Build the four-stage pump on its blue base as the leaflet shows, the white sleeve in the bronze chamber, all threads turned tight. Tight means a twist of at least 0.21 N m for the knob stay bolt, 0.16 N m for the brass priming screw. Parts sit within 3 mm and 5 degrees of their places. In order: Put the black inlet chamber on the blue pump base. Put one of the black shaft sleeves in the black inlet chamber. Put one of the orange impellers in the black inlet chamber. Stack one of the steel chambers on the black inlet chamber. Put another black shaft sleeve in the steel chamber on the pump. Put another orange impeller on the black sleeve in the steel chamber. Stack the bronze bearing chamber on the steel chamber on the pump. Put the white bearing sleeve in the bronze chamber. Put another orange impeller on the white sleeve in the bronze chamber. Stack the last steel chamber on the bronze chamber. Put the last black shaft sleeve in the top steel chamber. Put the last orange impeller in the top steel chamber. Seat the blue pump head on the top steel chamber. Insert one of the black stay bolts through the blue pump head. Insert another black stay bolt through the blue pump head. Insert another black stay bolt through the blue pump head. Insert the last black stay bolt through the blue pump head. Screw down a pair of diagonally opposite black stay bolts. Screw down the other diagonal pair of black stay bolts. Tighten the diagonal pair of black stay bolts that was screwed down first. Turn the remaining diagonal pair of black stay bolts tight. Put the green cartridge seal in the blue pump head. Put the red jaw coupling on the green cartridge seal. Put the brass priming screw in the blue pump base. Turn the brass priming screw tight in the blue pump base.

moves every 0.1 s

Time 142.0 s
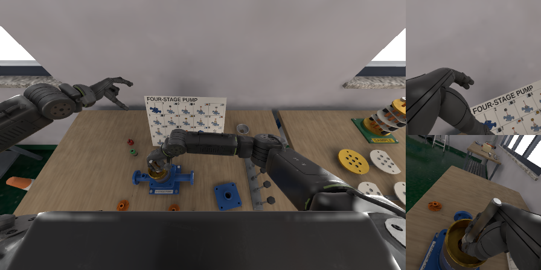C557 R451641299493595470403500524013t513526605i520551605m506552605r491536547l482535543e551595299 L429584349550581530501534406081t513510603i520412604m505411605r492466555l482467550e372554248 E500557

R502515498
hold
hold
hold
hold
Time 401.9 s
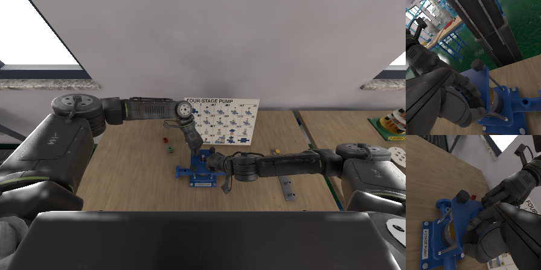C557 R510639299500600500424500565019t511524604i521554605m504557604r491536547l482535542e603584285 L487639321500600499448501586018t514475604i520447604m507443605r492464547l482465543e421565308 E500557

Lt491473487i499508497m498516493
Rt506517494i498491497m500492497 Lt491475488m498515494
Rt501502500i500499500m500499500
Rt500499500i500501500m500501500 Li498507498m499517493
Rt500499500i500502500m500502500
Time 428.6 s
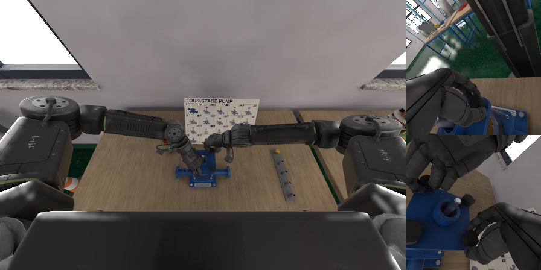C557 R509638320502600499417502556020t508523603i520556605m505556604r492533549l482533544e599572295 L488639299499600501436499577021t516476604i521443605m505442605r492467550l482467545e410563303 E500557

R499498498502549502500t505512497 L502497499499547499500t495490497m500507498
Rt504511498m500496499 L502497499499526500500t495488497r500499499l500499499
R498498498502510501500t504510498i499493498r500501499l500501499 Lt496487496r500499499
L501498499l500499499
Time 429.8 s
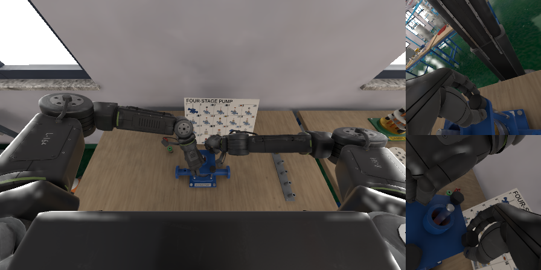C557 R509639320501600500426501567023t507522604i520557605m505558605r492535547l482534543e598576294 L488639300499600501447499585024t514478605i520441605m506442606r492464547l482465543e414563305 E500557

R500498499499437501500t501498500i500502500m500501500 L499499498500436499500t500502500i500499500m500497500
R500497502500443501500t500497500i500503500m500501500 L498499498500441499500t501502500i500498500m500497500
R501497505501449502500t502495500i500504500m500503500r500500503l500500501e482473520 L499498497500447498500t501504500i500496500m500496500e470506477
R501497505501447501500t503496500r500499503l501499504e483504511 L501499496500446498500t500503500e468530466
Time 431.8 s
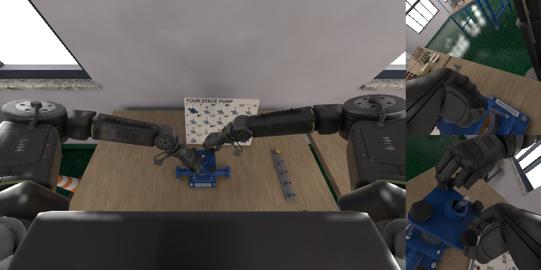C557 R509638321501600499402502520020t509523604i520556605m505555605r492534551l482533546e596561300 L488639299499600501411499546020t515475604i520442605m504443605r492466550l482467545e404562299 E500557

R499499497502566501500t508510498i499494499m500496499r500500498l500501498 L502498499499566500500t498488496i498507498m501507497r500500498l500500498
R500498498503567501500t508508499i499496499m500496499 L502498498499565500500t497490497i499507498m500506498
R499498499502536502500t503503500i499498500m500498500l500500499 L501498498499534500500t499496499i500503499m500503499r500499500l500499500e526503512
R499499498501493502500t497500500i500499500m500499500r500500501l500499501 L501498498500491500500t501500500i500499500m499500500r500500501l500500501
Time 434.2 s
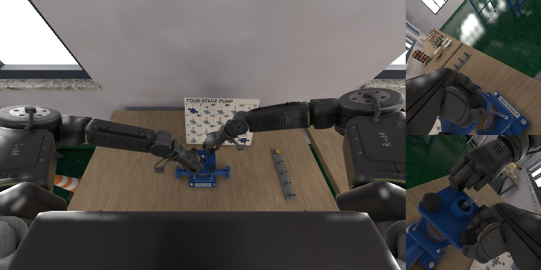C557 R510639321502600501400502496020t511523604i521557605m505555604r492534552l483533547e592557304 L488639299499600500403499522020t515475604i520444605m506442605r491466552l482467547e400563297 E500557

R499499495500552502500t504515495i498490497m500493498r500500498l500500498e525545471 L502497502500554499500t500480493i498509498m499512496r500500498l500500498
R499499496501560501500t506513496i498491498m500494498r500500498l500500498 L502497501500561499500t498484495i498508498m499510497r500500498l500500498
R500498498501567501500t509511497i499493498m500495498r500500498 L503497500500566499500t495488496i499507498m500508497r500500498
R500498498502567502500t510510498i499494499m500496499r500501498l500501498 L502497499499565500500t494491497i499506498m500507498r500499498l500499498e549505523
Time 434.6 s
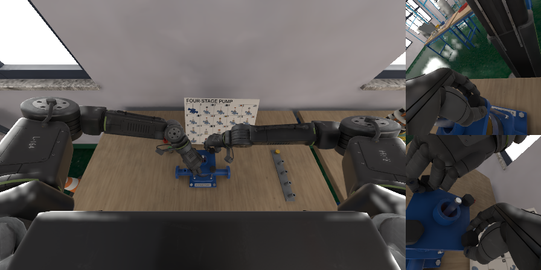C557 R509639320502600499417502556021t509523604i520556605m505556605r492533550l482533545e599572295 L488639299500600501436499577020t517475604i520443605m505442605r492467550l482467545e410564303 E500557

R499498498503549502500t509509499 L502497499499547500500t493493498i499505499m500506498r500499498
R499498498t506509498 L502497499499526500500t494493498i499504499
Rr499501499l500501499 L502497499500510500500t495491497m500507498r500499499l500499499
R498498498501503500500t503509498 Lt495489497
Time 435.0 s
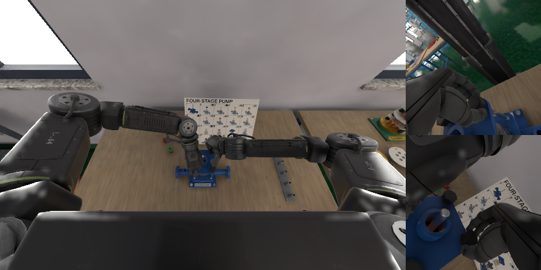C557 R509638321500600500448500585022t513522604i520557606m505556605r492534548l482534544e596582291 L488639299500600500472500596021t515477604i520443605m505442605r492466548l482466544e419564307 E500557

Rt503508498i499493498 L502498499r500499499
Rr500501499 Lt495490497r500499499
Ri499494498
R500499498500488500500t501504499i499497499m500498499 L502498499500489500500t497495499i500502500m500503499
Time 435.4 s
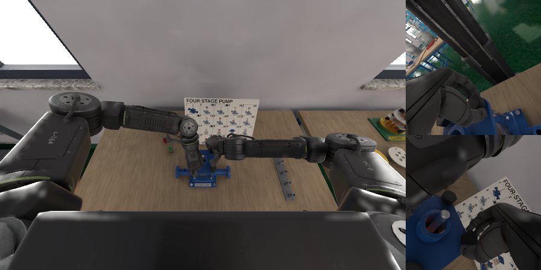C557 R509638321500600500448500586022t514522604i520556605m504556605r492535547l482535543e596582292 L488639299500600500473500596021t515477604i520443605m505442605r492465547l482465543e420564307 E500557

R500499498500467500500t500501500i500501500m500501500r500499500e511475506 L502498499500468500500t501500500i500501500m500501500r500501500e477498490
R500500498499447500500t500499500i500501500 L501498499501448500500t500501500i500499500m500499500
R500500498499436500500t500498500i500502500m500501500 L500499499501437500500t500501500i500498500m500498500
R500498499500437501500t500497500i500502500m500501500 L499499499500436499500t500502500i500498500m500497500e461490480
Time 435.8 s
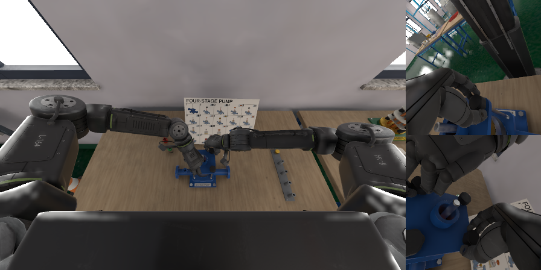C557 R509639320502600499414502551025t514521604i520558605m504559606r492534547l482535543e599572295 L488639300499600501432498573025t514479605i521441605m505441606r492465547l482465543e410563303 E500557

R500497502500443502500t500496500i500503500m500501499 L499499498500441499500t500502500i500498500m500497500
R501496504501449502500t499496500i500505500m501503499r500500503l500500502 L500498497499447498500t499505500i499496500m500497500r500500503l500501503e471505478
R501497504500447501500i500504500r500499503l500499503 L501498496500446499500i499496500r500501503e468529467
R499497501500441501500i500502500r500499506l501498504 L501499496500441499500i499498500r500501506l501502503e469550456
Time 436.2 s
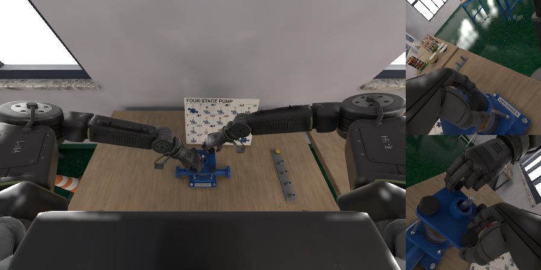C557 R510639321501600501400502490033t513517604i520562605m505562605r492534549l482534544e593559303 L488639299499600500401499517032t514482605i520437606m505438606r492466549l481466545e400564296 E500557

R498498498499435501500l500499504 L501500498501435500500l501501504
R498498498498432502500t499502500i500498500r500500505l500499504 L500499500502432499500t499498500i500502500m500502500r500500505l501501504
R498498498498431501500t500505500i500494500m500496501l500500503e450512520 L500499501502430499500t499494500i500506500m500506500
R499499498499432500500t500505500e445503521 L499499502502431499500
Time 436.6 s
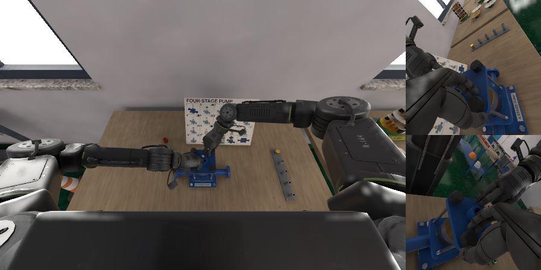C557 R509639321500600500434500425031t513518604i520561606m505562605r492533555l482533549e582565308 L488639299499600498416498446030t513482605i520438606m505439606r492467555l482467549e395582282 E500557

R499499499500462500500t500504500i500494500m500496500 L500499501502461499500t500495500i500506500m500505500
R500499499500505499500t500501500i500499500m500499500 L500499500502504500500t500495499i500502499m500503499
R501499499500542499500t501511497i499494498m500495498r500500499l500500499e531497489 L500500499502542500500t501486496i500505498m500506497r500500498l500500499e486467513
R503500498500561499500t502522493i498489496m500490496r500500497l500500498 L501500499501561501500t502480493i499508497m500509496l500500498
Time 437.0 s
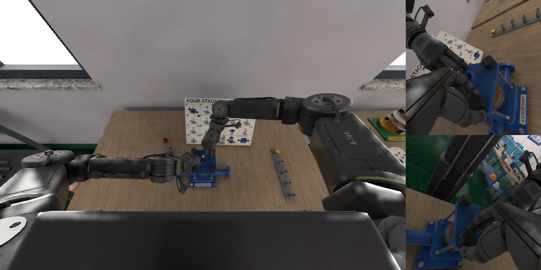C557 R509639321500600500446500416024t512520604i520557605m505558605r492534555l482533550e579565309 L489639299499600500425499434023t513478605i520443605m505443605r492466555l482467550e397587280 E500557

R503500498500567500500t503528489i498486495m500487495l501500498e544489482 L500499499500567500500t501482494m500508497r500500497
R502499498500568501500t505525491m500492497l501500498 L500498499499568499500t502482494i499508498m500509497l501500498
R502499498500564501500t506525491i498486496m499491497r500500498l501501498e526470491 L500498500499562499500t502481494i499509498r500500498l501500498
R501498496500556502500t506523492m499492497r500500498l500500498e516478494 L500498502500554499500i499508498m500510496r500500498
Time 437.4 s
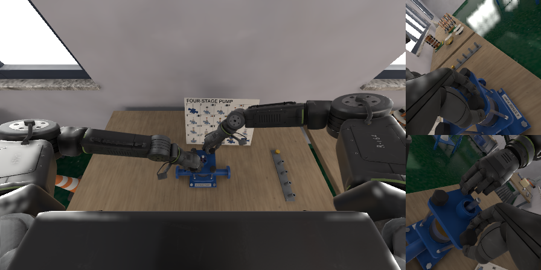C557 R509639321502600501403502476019t511523604i520556605m505555604r492534552l483533547e591559304 L488639299499600500400499504021t512477604i520444605m505443605r492466552l483467547e397568292 E500557

R500498494500549502500t505520494i498488497r500500498l500500498e519503487 L501498502500548499500
R498499494500550502500t504516495i499489497m500494498r500500498l500500498e524539474 L501498501500551499500t502483495i499507499m500509497r500500498l500500498
R498499495500558501500t505514496i499490498m501495499r500500498 L501498500500558500500t501485495i498507498m500508497r500500498
R499499497501566501500t508513497i499493498m501496499r500500498l500501498 L501498499500565500500t499487496r500500498l500500498
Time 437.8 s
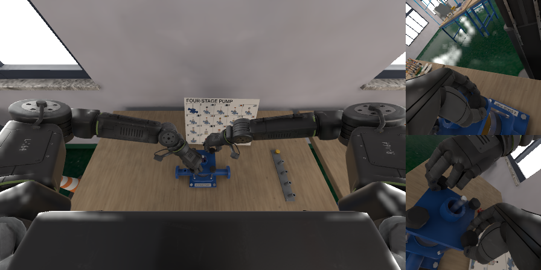C557 R509639320502600499406502534020t508523604i520556605m504555604r492533550l482533545e598566298 L488639299499600501419499559021t516476604i521442605m505443605r492467550l483467545e406563300 E500557

R499498498502568501500t505510498i499494499m501497499l500500499 L501498498499567500500t498489497m500507498
R499498498502539502500t502504499i500497499m500498499 L501498498499538500500t498495499i500504499m500503499e530504514
R498499497502496501500t499500500i500499500m499499500r500500501l500500501e502498500 L500498498499495500500t499500500i501500500m500499500r500500501l500500501
R498500497501459500500t500499500i500500499m499500500l500500501 L500499498500458500500t500500499i501498501
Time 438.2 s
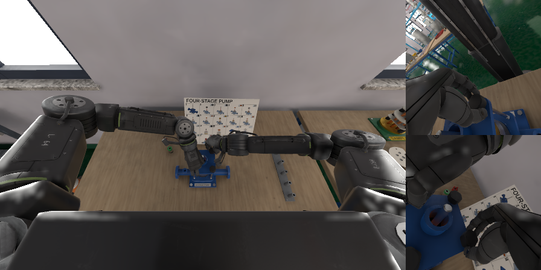C557 R509639320500600499433501574022t507522604i520557605m505557605r492533549l482534544e598578292 L488639299500600500456500590023t516478605i521442605m505443605r492467549l482467544e415565305 E500557

R499500497500440500500t500498500i500501500m500501500 L499499498500439500500t500501499i500498500m500498500e460493480
R500498499500438501500t500497500i500502500m500501500 L498499498500438500500t500501500i500497500m500497500
R501497503500444502500t500496500i500504500m500502499 L499499498500442500500t500503500i500496500m500495500
R502496505501450501500t502495500i500504500m500504499r500500503l500500501e481476520 L500498497500447499500t499505500i500497500r500500502l500500501e472506478
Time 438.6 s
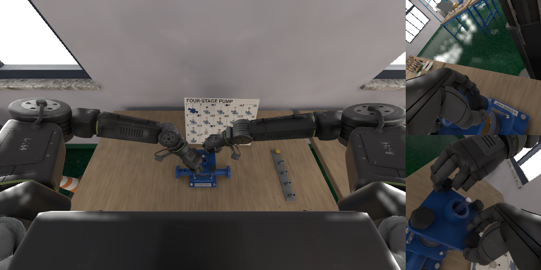C557 R509639320501600499401501515027t507519604i520559605m504559605r492533550l482534545e596561301 L488639300498600501409498542028t515480604i521439605m505439605r492467550l482467545e404562300 E500557

R501497504500448501500t504496501i500503500m501505500l500500503e481503512 L501499496500446499500t498504500m500498500l500500503
R499498501500442501500i500502500m501502501e477520510 L501499496500442499500i499500500
R498498498499435502500t503499501r500500502 L501499498501436499500r500500502
R497498498499433502500t502503500i500498500r500500503l500499503 L500499500502432499500t499499500i499502500m500501500r499500504l500500503
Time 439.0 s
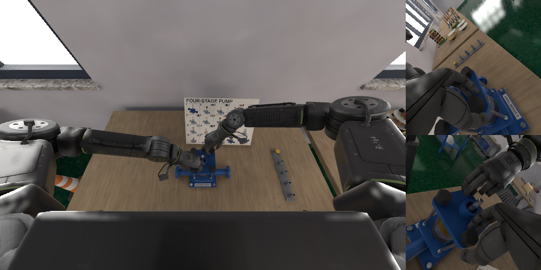C557 R510639321501600501411501454034t511515605i520562605m505563605r492533553l482534548e589563305 L488639298498600499402498480034t513484604i520437605m505437605r492467552l482467548e395572289 E500557

R498498498498432501500t501507500i500495500m500495500e449509521 L500498502502430499500t499495500i500505500m500505500l500500502
R498498498499434500500m500495500e445499522 L500498502503432499500i500505500
R500499499499466500500t501505500i500495500m500495500 L500498502502465499500i500505500m500505500
R501499499500509499500i500499500m500499500e503496500 L500499500502507499500t500497500i500504500m500504500
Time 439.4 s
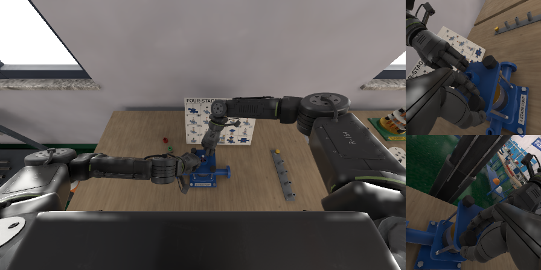C557 R509638321499600500462499407025t513520605i520558605m505558605r492533555l482533550e575565311 L489639299500600498438499422025t512480604i520442605m505442605r491467556l482467550e399589280 E500557

R502500498500545499500t501511497i499496499m500496498r500501499l501500499 L500500500502544500500t501491498i500505499m500504499r500499499
R502500498500562499500t502520493i499491497m500492496r500500497l501500498e544493483 L500500499501561500500t502478493i499511497m500509496r500500498l500500498
R502500498500567500500t503522493i498490497 L500499499500567499500t503471488i498515495m500513494r500500497l501500498
R501499498500568500500i499489497m500492498l501500498 L500498499499567499500t503475491i498512496m500511495
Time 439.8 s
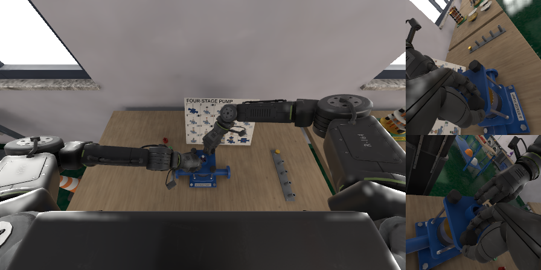C557 R509639321501600500418501443020t511523604i520557605m505555604r492533553l482533548e586563306 L488639299498600500405498468020t512477604i520444605m505443605r491467554l482467549e395576286 E500557

R501499497501563501500i498489497m500493498r500500498l501500498e523472492 L500497501500561499500i498513496m499512496r500500498l501499498
R501498496500555502500t505518494r500500498e514477495 L500497502500553499500t504479493i498511497m499511496r500500498
R499498494500547502500t504516495i498491498m500495498r500500498l500500498e518502488 L500498502500547499500t504482494i499509497m500509497r500500498l500500498
R498499494499549502500t504514496i499492498r500500498l500500498e524540474 L501498501500550499500t502486496i499508498m501507498r500500498l500500498
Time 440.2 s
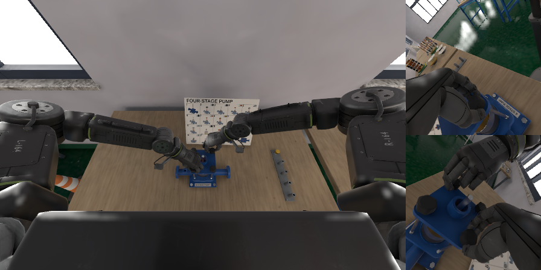C557 R510639321501600500400501506020t511523604i520557605m505555604r492533551l483533546e593556303 L488639299499600500406499533020t514476604i520443605m504443605r491467552l482466547e402561299 E500557

R498499495500557501500t505513497i499491498m500495499r500500498 L501498500500557500500t500489497i499508498m501506498r500500498
R499499497502565501500t508513497i499493499m500495499r500500498l500500498 L501498499500564500500t498490497i499508498m500506498r500500498l500499498
R499498498503569501500t506513497i499494499m500495499 L501498498499567500500t496492498i498507498r500499498
R499498498503555502500t506511498i499494499m500496499r499501499l500501499e489542487 L501498498499553499500i498508498m500505498r500499498l500499498
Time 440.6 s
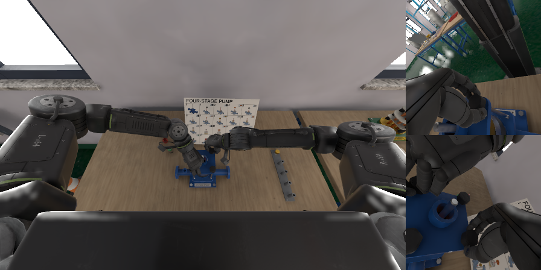C557 R509639320502600499426502567020t509524604i520557606m505557605r492533549l482533544e598576293 L488639299500600501447499585021t515477604i521443606m505443605r492467549l482466544e413564305 E500557

R498498498502534502500t504509498i499495499 L500497499499532500500t496491498m500506498
Rt504507499m500497499r499501499 L500498499t497488497i499508498r500499499l500499499
Rt504506499i499496499r500501499l500501499
Rt504505499m500498499 Lr500499499
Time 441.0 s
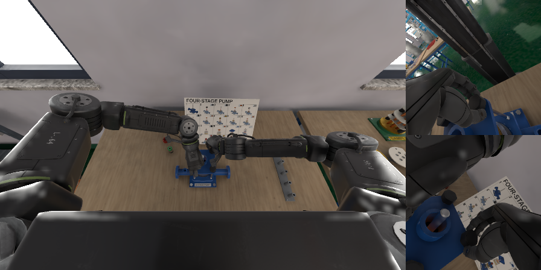C557 R509638321500600500448500586021t508523604i520557606m505557605r491534548l482534544e596581292 L488639299500600500473500596021t514477604i520443605m505443605r492465548l482465543e419564307 E500557

Ri500497499r500502500l500501500 Lt497489497r500499499
R499499498500493500500t502503499i500498499m500499499r500501500 L500498499500494500500t498493498i499505499m500504499
R499499498500474500500t501501500i500499500m500499500r500499500 L500498499500474500500t500498500i500501500m500501500r500500501e480498492
R499500498500453500500t500499500i500501500m500501500r500499500l500499500 L500499499501453500500t500501500i500499500m500499500r500501501
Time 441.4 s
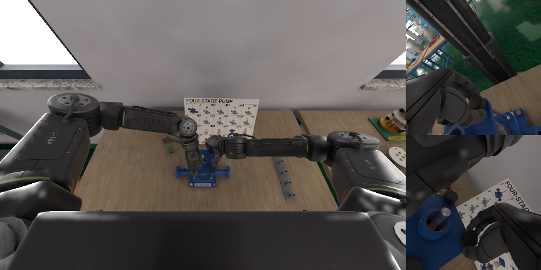C557 R509639321500600500441500581022t509522604i520558605m505557605r492535548l482535544e597580292 L488639299500600500465500594022t514478604i520443606m506443605r492465547l482465543e418564307 E500557

R499499498500439500500t500499500i500501500m500501500 L499499499501439501500t500501500i500498500m500498500e459493481
R500499498500435501500t500498500i500502500m500501500 L499499498500435500500t501502500i500498500m500498500
R500497501500440501500t500497500i500503500m500501500 L499499498500439499500t501502500i500498500m500497500
R501497504501447501500t501494500i500505500m500504500r500500502l500500501e480462525 L500499497499445498500t500505500i500496500m500496500r500500502l500500501e468502478
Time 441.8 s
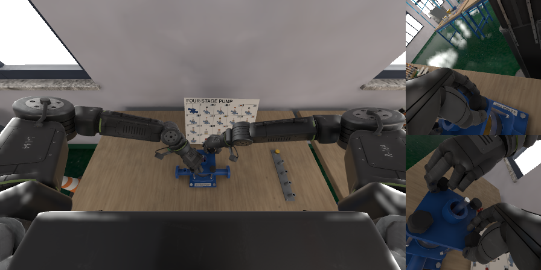C557 R509639319501600499403501523027t509520604i520559605m505560605r492534548l482534543e597563300 L488639300498600501413498549027t514480605i521440606m506440605r492466548l482465543e405561301 E500557

R501497505501449501500t502495500m501505500r500500503l501499503e482495513 L500499496499447498500t499504500r500501503l501502504e469523470
R500498502500443501500t503497500i500502500m501502500 L501499496500443499500i499498500l500501503e469544459
R499498498498436501500r500499505l501499505 L501499497501437500500l501502504e475555454
R498497497498432502500t502500500 L500498500501432500500r500499503l500501503
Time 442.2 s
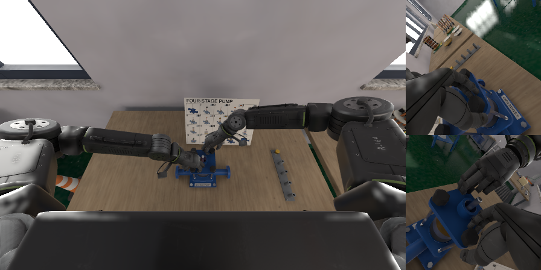C557 R510639321501600501408502461035t511516604i520563605m506563605r492534551l482533547e590563304 L488639298498600499401498489034t513484605i520437606m506437605r492466551l482466546e396572289 E500557

R497497498498431501500t501505500i500494500m500495500r500500504l500500503 L499498502502429499500t499494500i500506500m500506500r500500505l501501504
R498498499499432501500t501505500m500495500e445503522 L499498502503429499500t499495500r500500504e515556471
R499499499499451500500i500494500m500495500 L500498502503448499500t500495500i500507500
R500499499500492499500t500504500i500496500m500495500 L500498501502490499500i500502499m500502499
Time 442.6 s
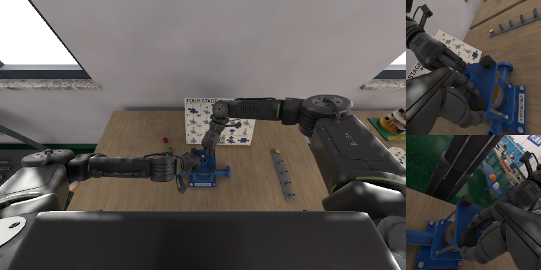C557 R509639321499600500459499409026t512520604i520558606m506558605r492534555l482533550e575566310 L488639299499600498435498424025t512479605i520442606m506441606r492466555l482467550e398589279 E500557

R501500498500532499500t501507499i499496499m499497499e523497492 L500499500501530499500t501491498i499505498m499505498r500500499l500500499
R502500498500557499500t502519495i498490497m499492497r500500498l500501498 L500500499501556500500t502483495i499508498m499508497r500500497l500500498
R503500498500566500500t504527490i498486495m499489495l501500498e546491481 L501499499501565499500t501481494i499510498m499509497
R502499498500568500500t505523491i498488496m500492496r500500497 L500498499500567499500t501481494i499510497m500509497l501500498
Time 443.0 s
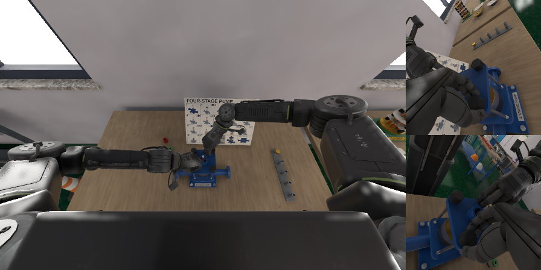C557 R509639321501600500422501437020t510522604i520556605m505554604r492534554l482533548e585564307 L488640299498600500408498461021t512477604i520444605m504443605r492466553l482467549e395579284 E500557

R502499498501566501500t505522493i498487497m500492497l501500498e530473489 L500498500500564499500t502482494r500500498l501500498
R501499497500559501500t505519494i498488497r500500498e520475493 L500498502500557499500t502484495i499508498m501507498r500500498
R500498495500552502500t504516495i498489497m500493498r500500498l500500498e520497488 L500498502500551499500t503485495i499507498r500500498l500500498
R499499494499551502500t504513496i498490497m500495498r500500498l500500498e524534475 L501498501500552500500t502486496r500500498l500500498
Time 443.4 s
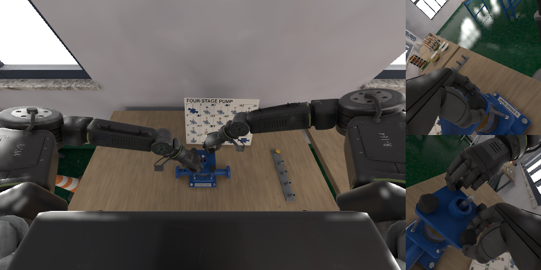C557 R510639321502600500400502502020t511523604i520556606m505555604r492534552l483533546e593557303 L488639299499600501404499528021t513476604i520443605m505443605r492467551l483467547e401564297 E500557

R499500494500557502500t505510498i499492498m500496499r500500498e523556467 L501498500500558500500t500488497m500507498r500500498
R499499496501565501500t507509498i499494498m500497499r500500498l500500498 L502498499499564500500t498489497m500506498r500500498l500500498
R500499497502569501500t505508499i500494499r500500498l500501498 L501498498499567500500t497490497r500499498
R499498499t502504499i499497499m500497499r500500499l500500499 L501498498499545500500t498495499i499504499m500503499r500500499
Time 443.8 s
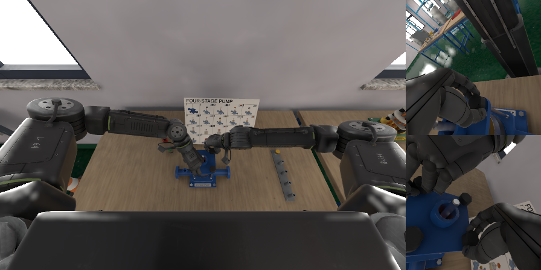C557 R509639320502600498423502564021t511522604i520556605m505557605r492534549l482533544e598575293 L488639299500600501444499583021t514477604i520443605m505443605r492466549l482467544e412565304 E500557

R500499499502505502500t497500500i500499500m500498500r500500501l500500501 L501498499499504500500t501500500i500499500m500501500r500500501l500500501e504500502
R500499499501465501500t498499500i499501500m500499500 L501498499500465500500t501500500i500498500m500499500e475497488
R500500498501442500500t498499500i500502500m500500499 L499499499500442500500t501500499i500498500m500498500
R500499498500437501500t499498499i500502499m500501499 L498499498500437500500t500501500i500498500m500497500e461492479
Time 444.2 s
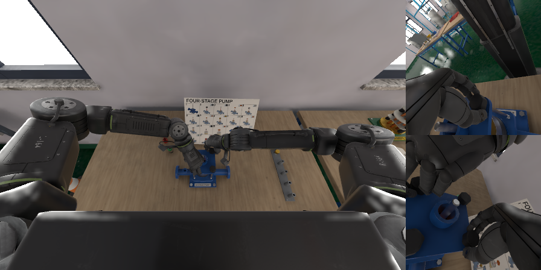C557 R509639320501600499414502552025t508521604i520558606m505559605r492534550l482533545e599572295 L488639300500600501432499573025t514479604i520441605m505442605r492467550l482467545e409564303 E500557

R500497501500442501500t499497500i500502500m500501499 L498499497500440500500t501502500i500497500m500496500
R501496504501447501500t502495500i500505500m500504500r500500502l500500501 L500498497500445499500t500504500i500496500m500496500e472503479
R501497505501446501500t503496500m500505500r500500503l500500503 L501499496500445499500t500503500
R499498501500441501500t504497501m500503501r500500503 L502499496500442499500t499503500i500499500r500500502l500500501
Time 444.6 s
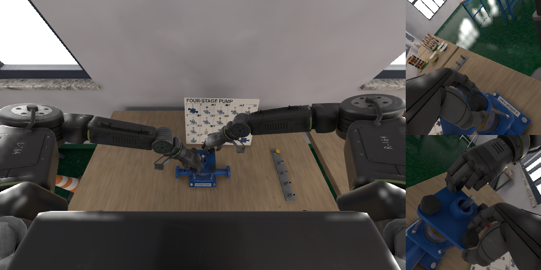C557 R510639321502600501401502489032t509517604i520562605m505562605r492534552l482533546e593560303 L488639300498600500401498516032t515482604i520437605m505438605r492467550l482467545e399564296 E500557

R498497498498436502500r499501503l500500503 L501500497500436499500t499502500r500501502l500500503
R498497498498433502500t502501500i500499500r500500503l500500503e458516518 L501499500501433499500t498499500i500501500m500501500r499500506l500500505
R498498498499432501500t501506500i500495500m501495500r500500502 L500499501502430499500t498495500i500505500m500505500
R498499499499433500500m501495500e444499522 L500498502503431499500t499496500i500505500
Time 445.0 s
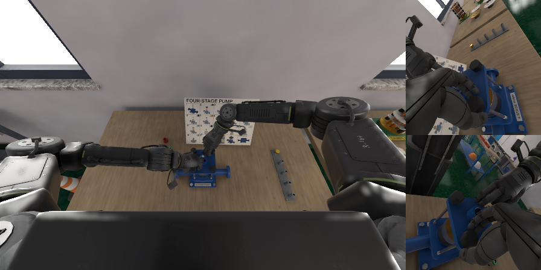C557 R509639321500600500434500425032t512517604i520561605m505562605r492534555l482533550e582566308 L488639299498600498416497446031t513482604i520438605m505439605r492467555l482467550e395582283 E500557

R499499499500463500500i500495500m500495500 L500498501503460499500t500496500i500505500m500505500r500499501
R500499499500505499500t501500500i500499500m500499500 L500498501502503499500t500499500i500501500m500501500
R502500499500542499500t501510498i499496499m500496498r500500499l500500499e531496489 L500499500501541500500t501485496i499507498m500507497r500499498l500500498
R503500498500560499500t502522493i499490497m500491496r500500498l500500498 L500500499501560500500t502475491i498511496m499511495l501500498
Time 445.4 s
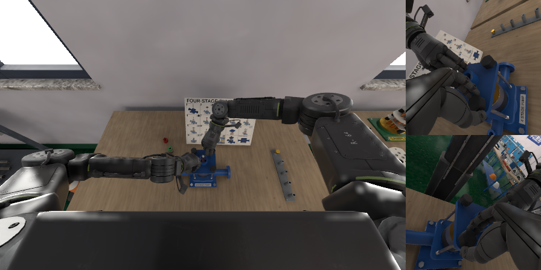C557 R509639321500600500446500416025t512520604i520557605m505558605r492534555l482533550e578565309 L489639299499600499425499434023t513478604i520442605m505442605r492466555l482467550e397586281 E500557

R503499498500567500500t503530488i498486495m499487494l501500498e545487482 L500499499500566499500t502475491i498512496m499512495r500500497
R502499498500568500500t505526490m499490496r500500497l501500498 L500498500500567499500t502474490i498513497m500514495l501500498
R501499498501564501500i498486496m499489497l501500498 L500497501500562499500i499512497r500500498
R501498497500556502500t506523492m500490497r500500498e515475495 L500497502500554499500t502475490r500500498l500500498
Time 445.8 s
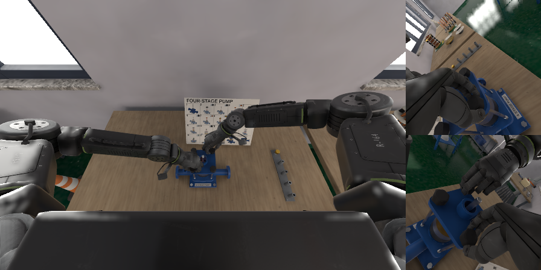C557 R510639321502600501403502476019t511524604i520557605m504555604r492534552l483533547e591559305 L488639299499600500400499504020t513476604i519444605m505443605r492466553l483467548e397567293 E500557

R499498495500548503500t505521493i499488497m500491497r500500498l500500498e518498489 L501498502500548499500t502478492i499510497m500511496r500500498l500500498
R498499493499548502500t504518494i498489497m500492497r500500498l500500498e525536475 L501498501500550499500t501482494i499507498m499509497r500500498
R498499494500556501500t505515496i499490498m500494498r500500498e524559467 L501498500500557500500t500485495i499506498m499508497r500500498l500499498
R499499496501564501500t508513496i499493498m501495498r500500498l500500498 L502498499499564500500t498488496m500507497r500500498
